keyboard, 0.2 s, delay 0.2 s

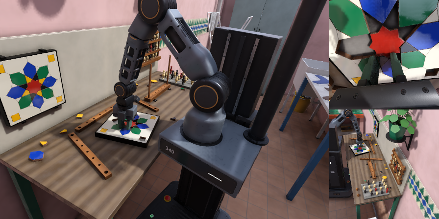R -133 523 735, -1 100 0, 98 1 -22, 27. Base. Camera 561, 5 50 87, 100 -10 0

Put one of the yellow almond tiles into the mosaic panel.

> a39 r12 s8 e1 z7
